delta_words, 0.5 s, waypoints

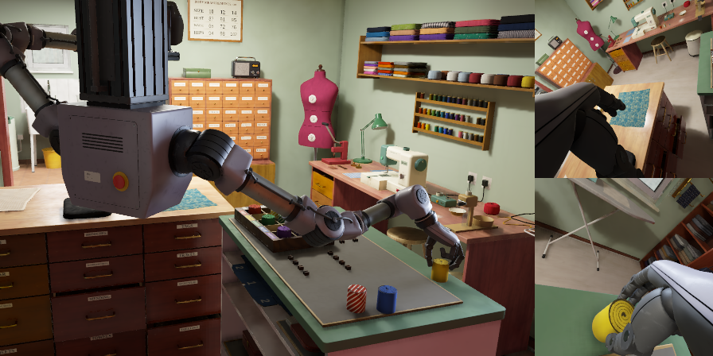R 538 588 1383, 0 100 0, 99 0 -17, 43, tips 15 16 125, 23 75 126, 5 74 126, -11 40 66, -27 37 60. L -546 167 1793, 0 100 0, -42 0 -91, 96, tips 15 12 123, 26 -105 124, 5 -106 125, -16 -106 122, -40 -102 103. Base. Camera 1545, 1 24 97, 100 -3 0

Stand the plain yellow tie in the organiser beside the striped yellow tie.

R left 6 up 49 away 4 ccw 3 close 19t501516498i499492499m500492498r500500497l500500497 L right 0 B500500500
